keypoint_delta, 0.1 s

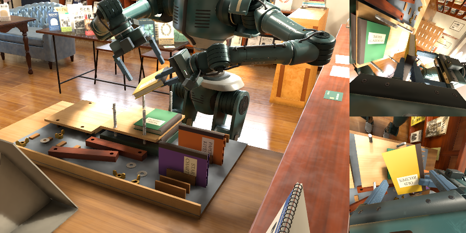R -88 339 1103, 50 87 -6, 86 -50 -10, 110. L -34 361 1062, -76 48 44, -50 -86 6, 18. Base. Camera 603, 1 42 91, 100 -2 0

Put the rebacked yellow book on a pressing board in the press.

R507513500 L500500500509514499491484501
